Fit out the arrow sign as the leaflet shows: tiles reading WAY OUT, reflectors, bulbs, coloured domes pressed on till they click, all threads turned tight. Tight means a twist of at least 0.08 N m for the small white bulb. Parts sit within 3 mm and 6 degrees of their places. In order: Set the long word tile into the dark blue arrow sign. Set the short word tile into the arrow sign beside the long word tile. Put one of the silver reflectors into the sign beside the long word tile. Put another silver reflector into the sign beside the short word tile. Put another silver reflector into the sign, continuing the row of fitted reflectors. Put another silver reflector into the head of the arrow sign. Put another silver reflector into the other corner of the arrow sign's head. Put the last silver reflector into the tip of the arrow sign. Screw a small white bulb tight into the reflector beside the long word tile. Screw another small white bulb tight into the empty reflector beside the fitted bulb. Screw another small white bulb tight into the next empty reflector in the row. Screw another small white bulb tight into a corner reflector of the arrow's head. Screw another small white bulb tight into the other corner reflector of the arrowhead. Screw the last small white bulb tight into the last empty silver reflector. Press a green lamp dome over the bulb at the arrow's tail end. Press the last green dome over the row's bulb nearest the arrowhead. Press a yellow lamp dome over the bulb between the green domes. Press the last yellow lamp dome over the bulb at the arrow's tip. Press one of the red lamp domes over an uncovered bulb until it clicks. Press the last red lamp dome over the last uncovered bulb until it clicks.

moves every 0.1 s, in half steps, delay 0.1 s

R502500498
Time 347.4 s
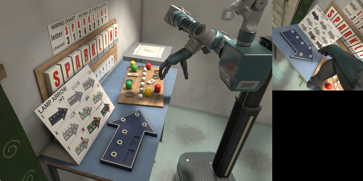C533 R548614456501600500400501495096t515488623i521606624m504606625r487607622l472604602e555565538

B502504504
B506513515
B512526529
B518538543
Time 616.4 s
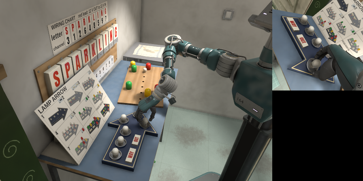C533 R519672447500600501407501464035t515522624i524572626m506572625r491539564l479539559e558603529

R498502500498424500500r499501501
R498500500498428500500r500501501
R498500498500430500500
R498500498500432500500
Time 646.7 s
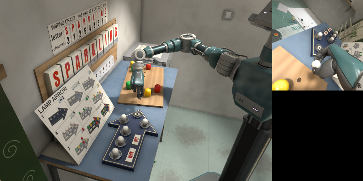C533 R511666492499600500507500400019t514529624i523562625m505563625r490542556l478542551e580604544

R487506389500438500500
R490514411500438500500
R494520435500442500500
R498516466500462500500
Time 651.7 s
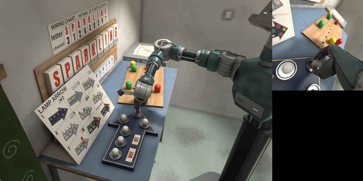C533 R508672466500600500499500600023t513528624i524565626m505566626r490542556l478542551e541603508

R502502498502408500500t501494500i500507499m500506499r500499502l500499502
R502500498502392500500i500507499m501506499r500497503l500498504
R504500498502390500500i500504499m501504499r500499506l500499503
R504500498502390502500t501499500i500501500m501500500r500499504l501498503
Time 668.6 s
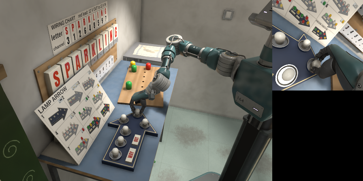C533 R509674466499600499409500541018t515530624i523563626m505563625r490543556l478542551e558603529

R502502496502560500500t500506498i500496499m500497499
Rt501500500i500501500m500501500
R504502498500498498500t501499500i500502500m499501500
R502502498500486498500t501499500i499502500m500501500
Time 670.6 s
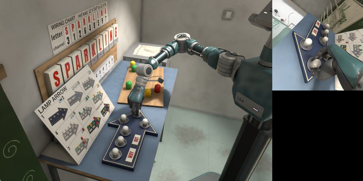C533 R509674467500600501469501405036t515521624i523572626m506573625r490541566l478539559e572603540

R500500496502398500500
R500500496502390500500
R500500494502386500500
R500502496504386500500
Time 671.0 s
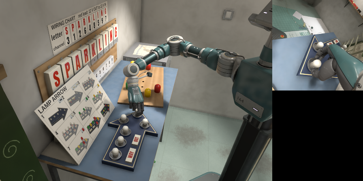C533 R509674467499600500540501408036t515521624i523572626m506573625r490541566l478539560e560605531

R500502496504386500500e427478421
R500502498504384498500
R498496498504384500500e451482431
R502502498504404500500t500504500i500495499m501496500
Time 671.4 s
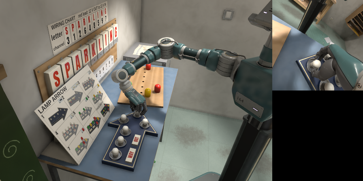C533 R508674466499600499594501467036t515521624i523572626m506573625r490541566l478539560e545602515

R500500500504450500500t500509500i500489499m501491500
R502502500504506500500t500511500i500488500m500489500
R504502500502562500500t500510500i500496500m500490500e518502531
R502502502500598500500t501505498m500499499l501500499
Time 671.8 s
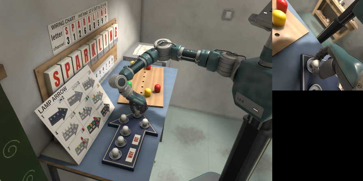C533 R508674466500600500600500505022t515528624i524564626m507565625r490541566l478539560e541602509

R502502502500612500500t502517494i499494497m499495496r500500497l501501498
R502502502500616500500t504528488i498488495m499489493l501500497e561502578
R504502500498616502500t504528489i498486495m499487494r500500497l501500497
R504500500498616502500t505529489i498484495m500485494r500500497
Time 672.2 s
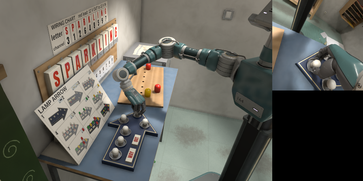C533 R508674467500600501576501435019t514530623i524564625m506565624r490541563l479539557e550603521

R504500500498616500500r500500497l500500498
R504500498498610500500r500500497l500500498
R504502498498600502500m499484493r500500497l500500498
R504502498498590502500
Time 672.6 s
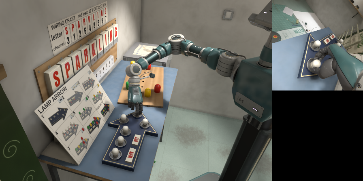C533 R509674467500600501505501400018t514531624i525563625m507565625r490540560l479539555e565603535

R504502498498582500500i496484494r500501498l500501498
R504502498500574500500
R504502498500568500500
R504502496500568500500t506528488r499501499l500501499
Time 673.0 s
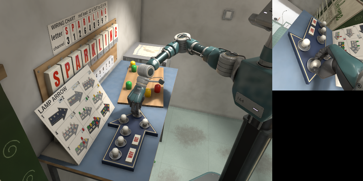C533 R509674466500600501448501415018t514531624i524564625m507565625r490541557l479540552e575603541

R504502496498568500500
R504502496500568500500
R504502496500570500500r500501499l500501499
R502502494500580500500
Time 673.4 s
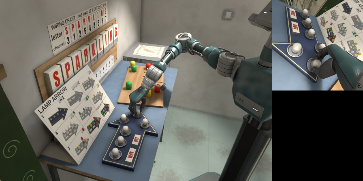C533 R509674466500600500414500449018t515531624i524564625m507565625r490542557l478541551e576603542

R502502496500590500500
R500500496500600500500
R500502496500608500500e420496443
R500502498500614500500t514527489m498482492
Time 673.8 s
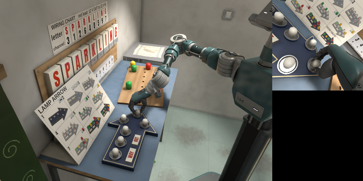C533 R509674466500600500400500509017t509532623i524562625m508566625r490543556l478542551e566604535

R500500500502616500500t519527489m497481492e421496425
R504500502502592498500t522527489i497489496m497480492
R506500502502548498500t526527489i497490496m497480491
hold
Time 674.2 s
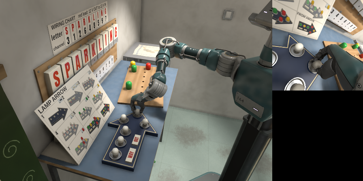C533 R508674465499600500433500575014t502534621i524558624m507566625r490543556l478542550e549604520

Rt527528488m498479490
hold
R508502503500498498500t515514497i498495498m499489496
R506502502500486498500t499500500i499500500m499500500
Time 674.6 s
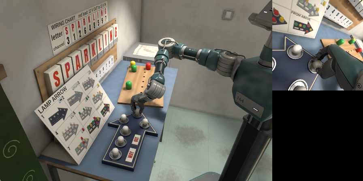C533 R508674465499600500438499578013t502534622i525558624m507567625r490543556l478542550e548604519

R508502503502484500500t500499500i500501500m500501500
R508502505502490500500t500499500i500502500m500501500
R506502502t501499500i500501500m500502500
Rt500498500i499501500m500503500
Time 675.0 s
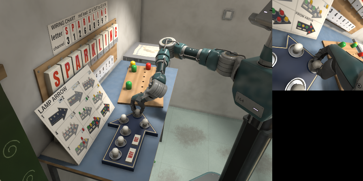C533 R508674466499600501431499572018t502532622i526561625m507568626r490543556l478542550e550604521

R504490498t505490501i499508500m500507500r500500503l500499503
R504472498t509491502i499510500m500504500r500499504
R499454508t509494502i498508500m500501500r500499503l501498505
R494444528t506493501i499508500m500505499r500497504l501499503
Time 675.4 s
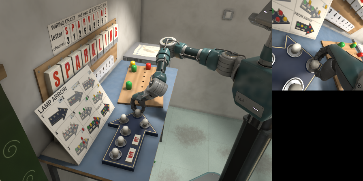C533 R509672466499600501431499572033t507524623i525569625m507574626r490542558l478541553e550603521

R488452557500498500500t504490501i499510501m500509500r500498504l500500503
R484472587500496500500m500507500l500500503
R479490607500496500500t502495500i500504500r500500502l500500502
R478498613500496500500r500500502
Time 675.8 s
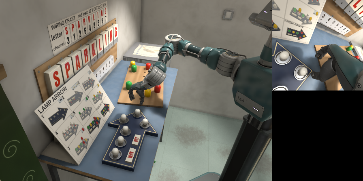C533 R506662478499600500430499571052t514514625i524580626m507581626r490540563l478540557e560601531

R479500611r500500502l501500501
R477498611500496500500e581508545
R477500611r500501501e576512535
R479500611500498502500l500499501e566510526
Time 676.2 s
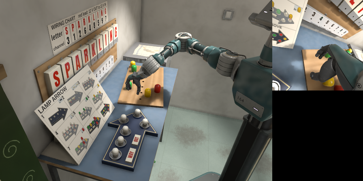C533 R502662502500600500428500569054t515512624i524581625m507582626r490540565l479540559e576602542

R479500611502498502500e557506520
R477502611502496502500e549506517
R479508601e533508510
R482518587500496500500
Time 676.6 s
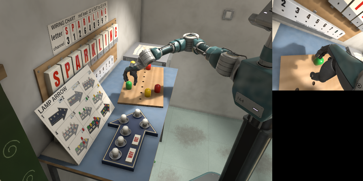C533 R497662526500600500426500568054t515512624i524581625m507582626r490540566l479539560e588604547

R488518557
R494510524
hold
hold
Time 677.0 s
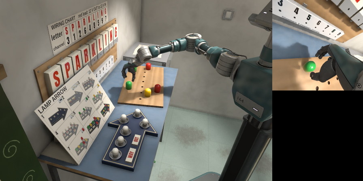C533 R495665539500600500425500566054t515512624i524581625m507582626r490540566l479539560e592604548

hold
hold
hold
R498502494
hold
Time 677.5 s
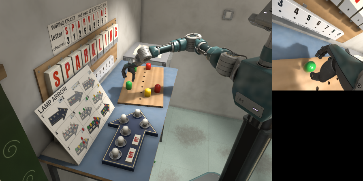C533 R495665539500600500425500566054t515512624i524581625m507582626r490540566l479539560e592604548

hold
hold
R500526496
R502550498
R502556498
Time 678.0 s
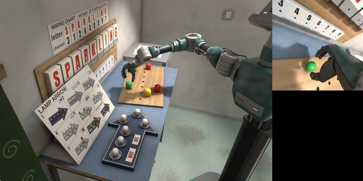C533 R494666539500600500425500566054t515512624i524581625m507582626r490540566l479539560e591604548

R502542498t500503500i500497500m500497500
R502530496t500509500i500492500m500491500
R500518496t500512500i500488500m500488500
R500510496t500511500i500488500m500487500
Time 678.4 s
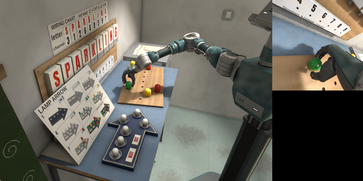C533 R495676539500600500425500566047t515516624i524577625m507578626r490540566l479539560e589604547

Rt500504500m500495500
Rt502515497i499495499m499493497r500500499l500500499
Rt504532489i498489496m499487493r500500497l501500497
Rt505543482i497482494m499481491
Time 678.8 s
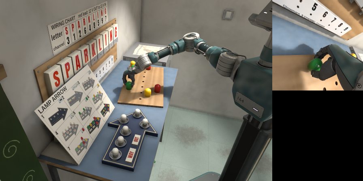C533 R495676539500600500425500566036t515520625i524570626m506571626r490540566l478539559e589604547

Ri498481494r500500497l501501497
Rt504541483i497477493m499477491r500500497
Rr500500497l500500498
R500496498r500500497l500500498
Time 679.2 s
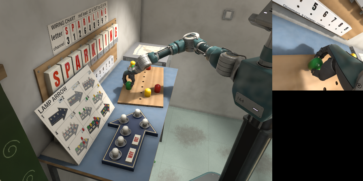C533 R495677539500600500425500566033t516523624i524571625m505571625r490540562l479540556e589604547

R500488498
R500470496t503541482r500501497l500501498
R501450492
R499424480500498500500
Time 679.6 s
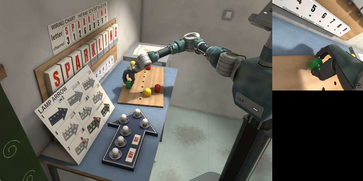C533 R495674539500600500425500566033t516523624i523571625m504571625r490540559l479540553e590604547

R499410462500496500500t502541482r499501499l500501498
R495426429
R493454401500496498500
R490480383500496498500t501541482r500501499
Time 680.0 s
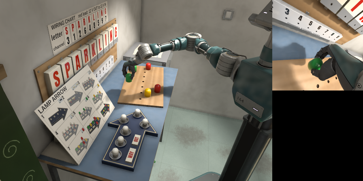C533 R495657532499600500424499565033t516523624i523571625m504571625r490542557l478541551e590603547

R490494379500496500500
R492500379500496500500
R492502381
R492502379500496498500
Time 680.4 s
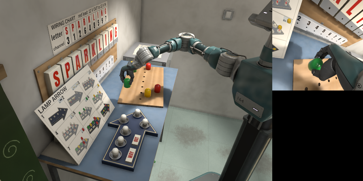C533 R492655507499600500422499563033t514523624i523571625m504571625r490542556l478541551e577602542

R492502379
R492502379500496500500
R492502379500496500500
R492500381500496500500
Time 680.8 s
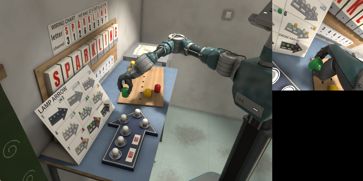C533 R490655483500600500421500561033t513523624i523570625m504571625r490542556l478541551e560601531

R494500381500496500500
R494500381
R494502379500496500500
R494502379500496500500
